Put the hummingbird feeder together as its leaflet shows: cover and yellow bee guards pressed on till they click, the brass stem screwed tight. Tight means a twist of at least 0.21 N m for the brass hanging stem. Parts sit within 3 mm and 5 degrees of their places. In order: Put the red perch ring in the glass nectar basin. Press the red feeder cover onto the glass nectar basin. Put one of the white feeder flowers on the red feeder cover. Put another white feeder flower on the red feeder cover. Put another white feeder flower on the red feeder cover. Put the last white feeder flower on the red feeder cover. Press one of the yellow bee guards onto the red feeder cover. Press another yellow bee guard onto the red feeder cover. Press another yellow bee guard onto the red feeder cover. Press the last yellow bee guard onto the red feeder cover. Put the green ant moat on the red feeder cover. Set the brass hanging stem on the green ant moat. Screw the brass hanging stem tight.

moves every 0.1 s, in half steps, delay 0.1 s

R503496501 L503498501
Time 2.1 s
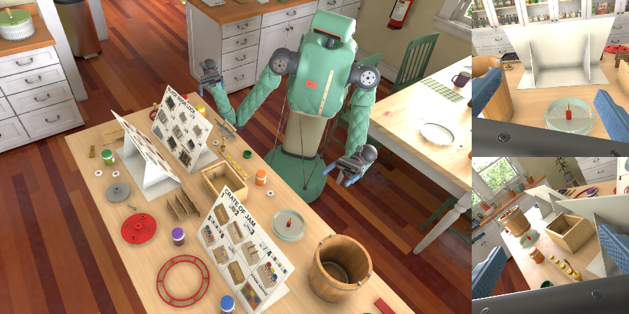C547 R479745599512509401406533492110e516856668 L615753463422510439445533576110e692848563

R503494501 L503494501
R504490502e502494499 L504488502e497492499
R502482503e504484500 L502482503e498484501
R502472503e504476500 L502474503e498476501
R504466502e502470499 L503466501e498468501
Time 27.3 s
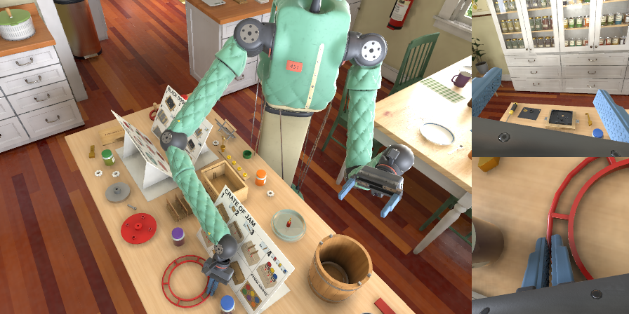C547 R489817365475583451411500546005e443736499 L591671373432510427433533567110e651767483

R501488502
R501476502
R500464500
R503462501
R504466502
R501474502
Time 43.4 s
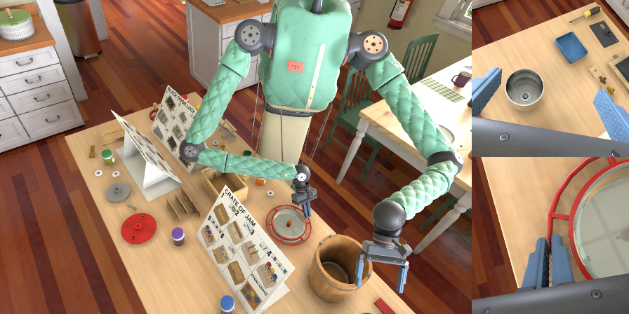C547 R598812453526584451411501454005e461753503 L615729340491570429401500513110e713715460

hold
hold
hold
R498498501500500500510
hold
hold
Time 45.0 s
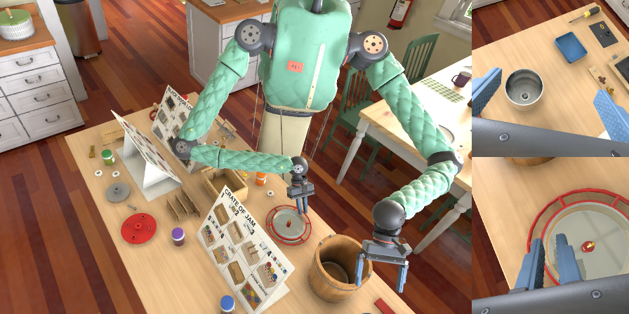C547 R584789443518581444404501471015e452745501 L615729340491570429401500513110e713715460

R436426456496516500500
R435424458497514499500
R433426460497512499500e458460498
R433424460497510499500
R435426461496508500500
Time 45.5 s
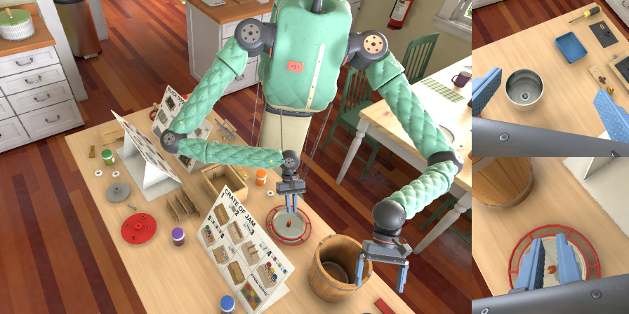C547 R567770431511579440402500483015e441735500 L615729340491570429401500513110e714715460

R435426461496508500500
R433426460497508499500
R435424461497506499500
R436426463497506499500
R436426463
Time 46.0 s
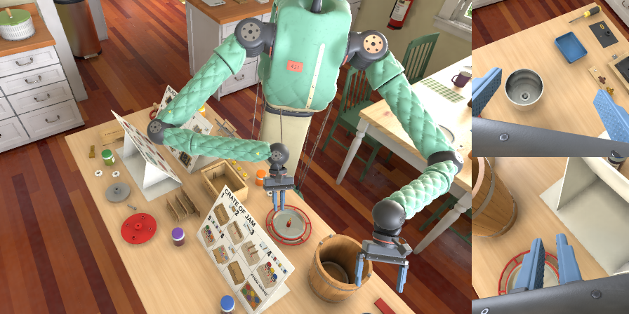C547 R549750420507577437401500489015e429721500 L615729340491570429401500513110e714715460

R442434469497502499500
R453446475496502500500
R466460481
R480476491
R492488498
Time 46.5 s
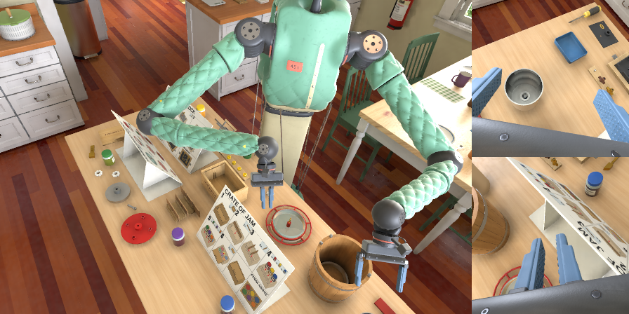C547 R538738414506576435400500490015e421712502 L615729340491570429401500513110e714715460

R498496501
hold
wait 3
B498498496
B493492487
B488486477
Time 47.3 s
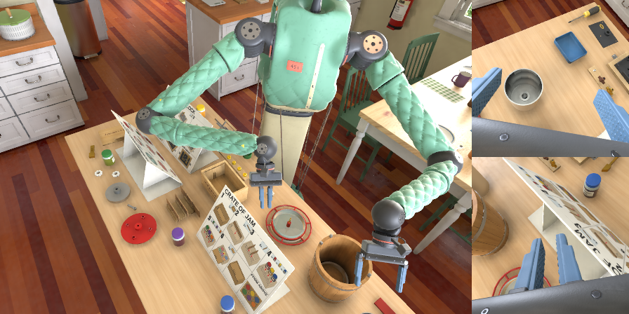C547 R536738414505576435400500491015e419711506 L612729340490570429401499514110e710715460

B482480466
B476475456
R494496506 B471469446
B467465438
B463462433
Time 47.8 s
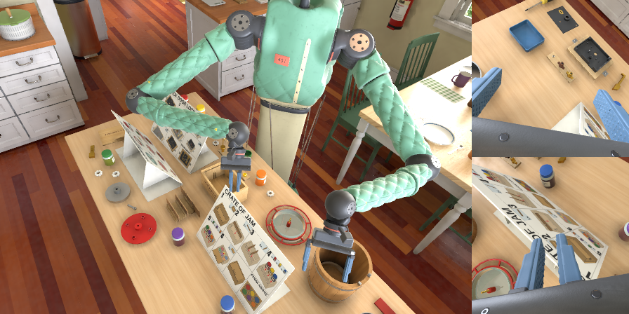C547 R498737439495576435400500507015e395711553 L562729353479570432404500529110e675715455

B460459427
B457457422
B455455418
B455455418
B457457422
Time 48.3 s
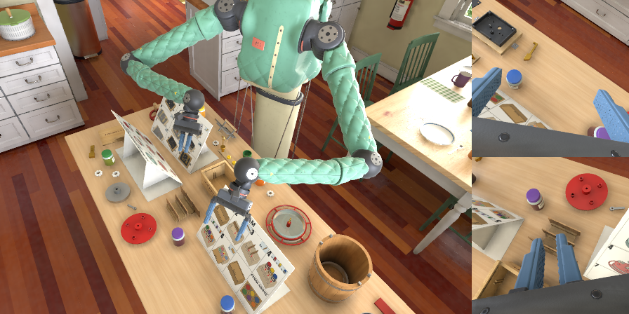C547 R444738495477576439406500535015e377711634 L481729395461570440416500555110e617715461

B458457424
B460459426
B463462432
B467466439
B472471448
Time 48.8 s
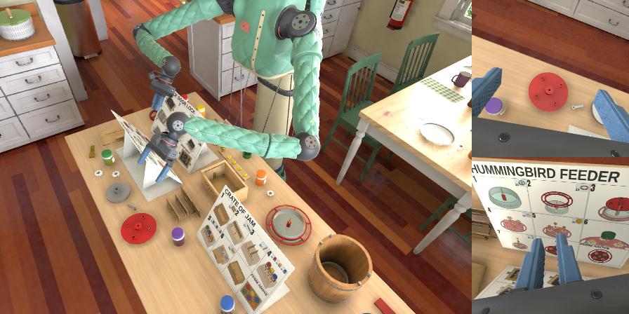C547 R408738561462576447419500559015e381711710 L417729454446570453434500575110e568715481

B478477459
B484482469
B489488479
B495494490
hold
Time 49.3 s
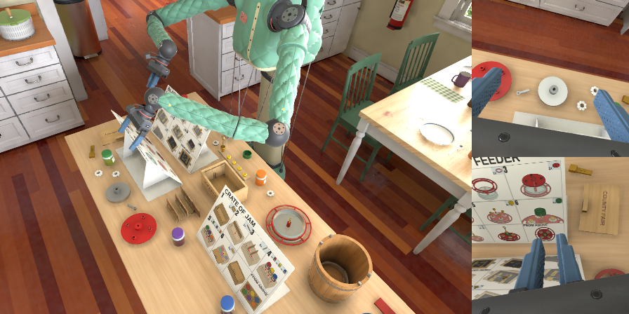C547 R398738593456576452427500568015e388712738 L394729487441570460444500583110e550715492

hold
hold
hold
hold
hold
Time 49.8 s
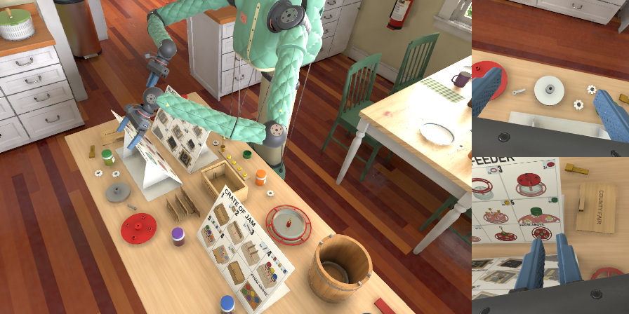C547 R398738593456576453427500568015e388711739 L394729487441570460444500583110e550715492

hold
hold
L500506486500498500500
L499516469
L498530449502496499500
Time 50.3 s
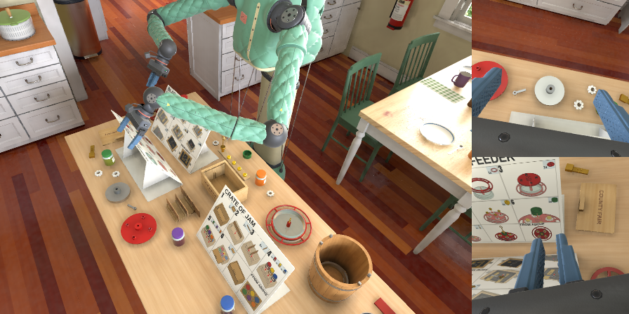C547 R398738593456576453427500568015e388711739 L394730485441570460443500582110e550715492

L498540435502494499490
L499550425
L501556423499498498479
L503564420499498498500
L506566425500498500489
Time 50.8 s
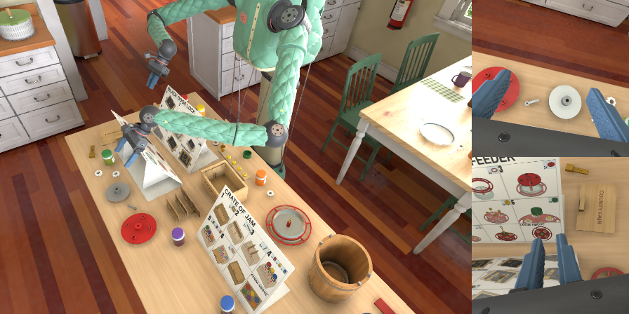C547 R398738593456576453427500568015e388711739 L393743465443571458441500580089e551716493

L510570427
L512570430500498500489
L514574436498498501500
L519580440498498501488
L521582448498498501500
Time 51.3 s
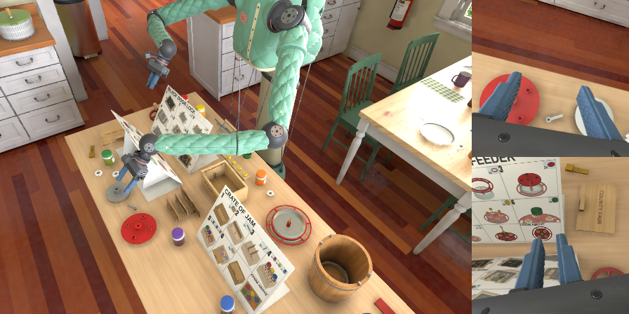C547 R398737593456576453427500568015e388711739 L395764446444571457439500580057e551720494

L523582454498496504495e482534524
L523580466498494504500
L524578475497492502500
L520568483497492502500
L518566488497494502500
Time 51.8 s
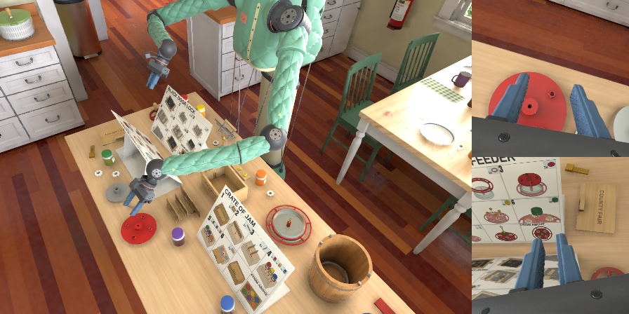C547 R398737593456576453427500568015e388711739 L401787435445569454436500576050e551727499

L516556495497494502500
L511548498
L507538500498496501500
L506532501
L506524501
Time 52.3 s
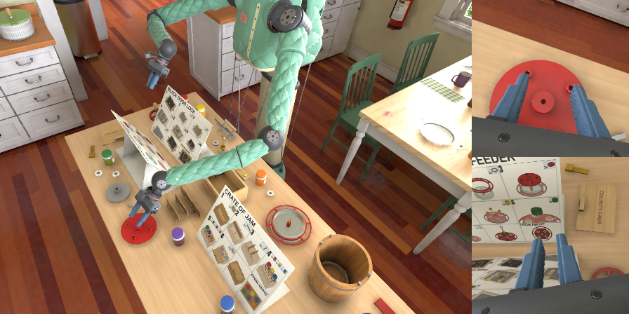C547 R398738593456576453427500568015e388711739 L404801433446568450432500574050e550733503

L501514502
L502506503
hold
hold
hold
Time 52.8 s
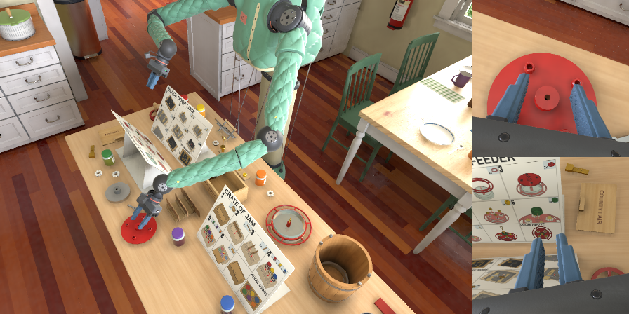C547 R398738593456576453427500568015e388711739 L404805433446568450432500574050e549733504

L499508503
L499518503
L500524504
L502524503
L502522503501500502500
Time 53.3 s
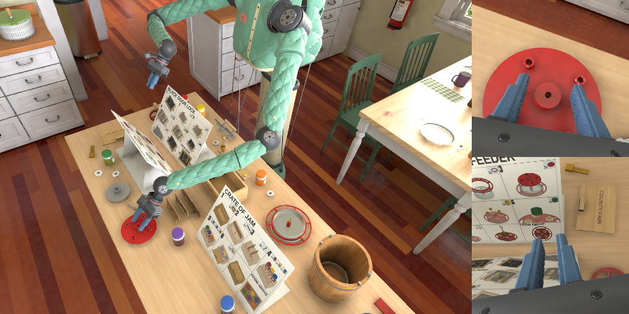C547 R398738593456576453427500568015e388711739 L404810433446568450432500574050e547735506

L502516503
hold
hold
L501496502
L501498502500500500460
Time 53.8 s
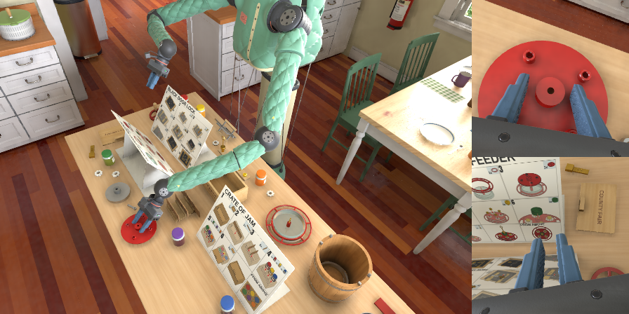C547 R398737593456576453427500568015e388711739 L404813433445567450432499574050e546736506

L499496503500500500460
L502496503500500500460
L502496503500500500469
hold
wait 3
L502478503500498500500
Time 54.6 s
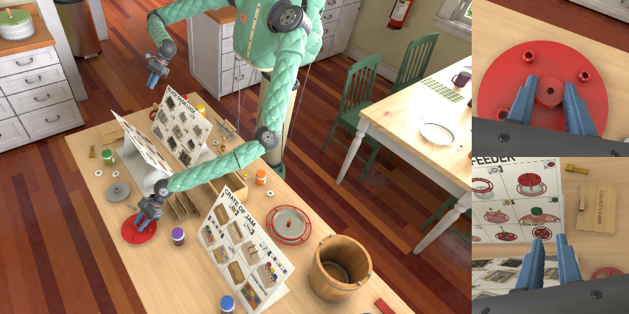C547 R398738593456576453427500568015e388711739 L404813433445568450432499574031e546736506

L506458501498496501500e494500502
L519442500493488504500
L534434502488478510500
R502496503 L548424497486470511500
L557418496486468511500
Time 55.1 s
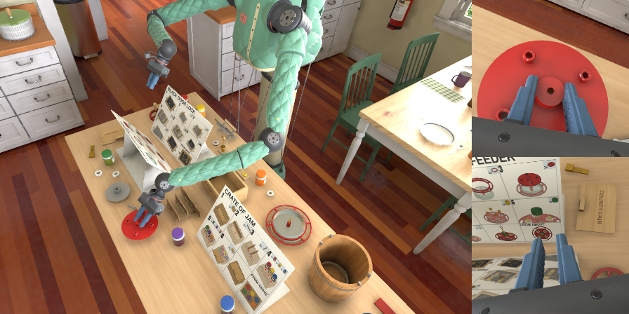C547 R398738593456576453427500568015e388711739 L409801433449562441424500565031e556739506

L567412497485466510500
L577412498488464508500
L580412498492464505500e531508504
L584412498492466503500e530504502
L585416500496468500500
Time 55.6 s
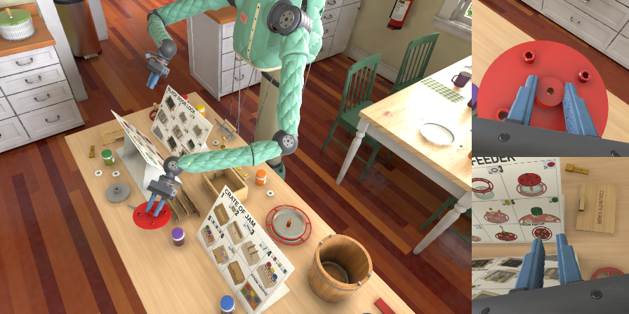C547 R398737593456576453427500568015e388711739 L428778432467552422408499538031e571740506

L588418500497470499500
L591422501502470499500
L594424501503472498500
L594430501506474498500
L596434502506474498500
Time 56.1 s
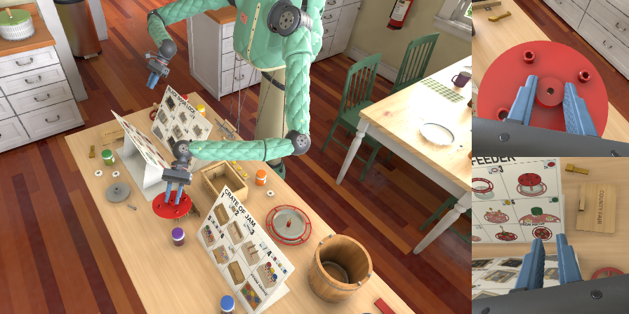C547 R398737593456576453427500568015e388711739 L452758432489553416401500513031e584735503

L599436503509474499500
L600440504512476500500
L604442502512476500500
L605448504512476500500
L609452503514478500500e548480497
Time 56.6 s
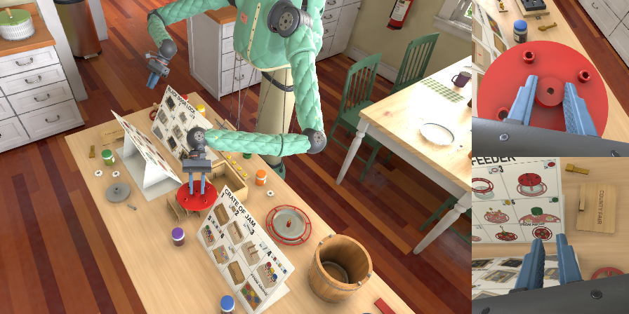C547 R398737593456576453427500568015e388711739 L479743432507560420400499491031e600728500

L609458503514478500500
L614466503513476501500
L615474502514476503500
L614484503512478504500
L617492501511478502500e565480515
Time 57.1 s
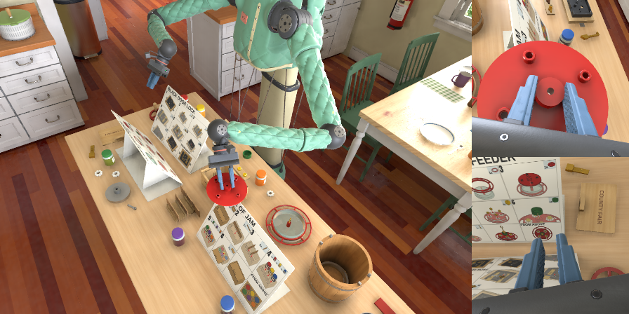C547 R399737593456576453427500568015e388711739 L508734432520570431404499471031e620719501

L617504501508476502500e563486521
L614518503507476500500e561492525
L610532501504476500500e557498530
L604548499502476499500
L596562498499476498500
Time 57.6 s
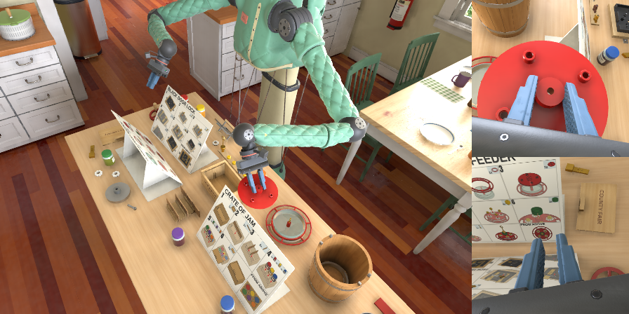C547 R399737593456576453427500568015e388711739 L538739431532574441412499452031e639716509

L585576500496478498500
L569584501495482496500
L560590501494484494500e508534531
L546590501494486494500e497538525
L534588502495490496500e491536520
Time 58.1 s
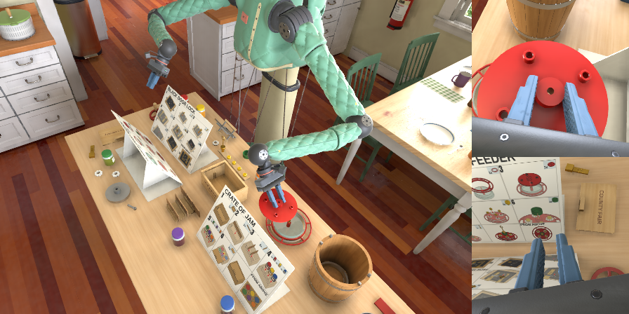C547 R398737593456576453427500568015e388711739 L558762430545571445423500437031e646723518

L524582501495494496500e486534516
L517574504496494498500
L512564504
L507554503499498498500
L505546504
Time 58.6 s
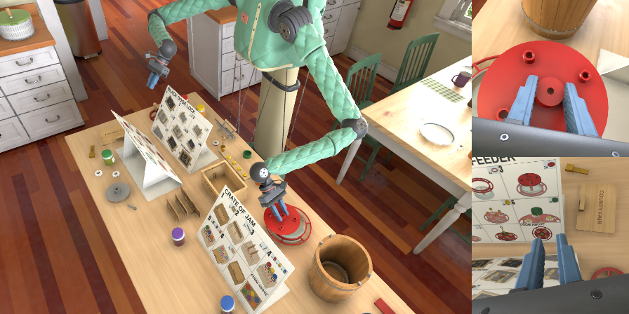C547 R398737593456576453427500568015e388711739 L563783430550568446426500432031e644730523

L502534503
L502524503
L501518502
L499508503498500501500
hold
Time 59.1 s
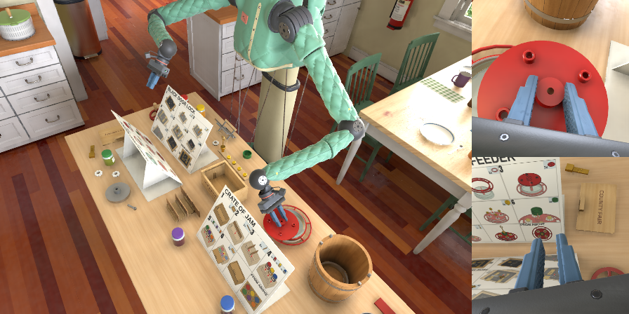C547 R398737593456576453427500568015e388711739 L563792430550567446427500432031e643733524

hold
hold
L511494510
L518494517
L525496524
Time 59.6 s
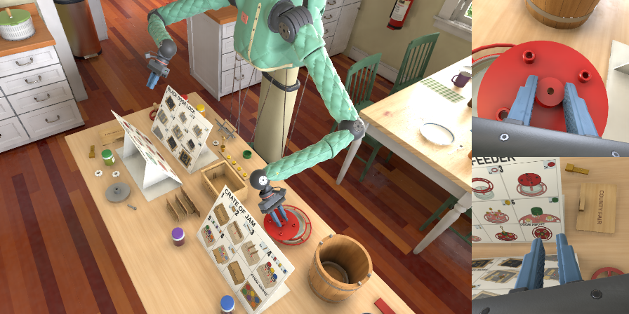C547 R398737593456576453427500568015e388711739 L565792432550567445426500432031e645732525

L530496528
L535496532
L533494533500498500500
L531496530e518500517
L525496524
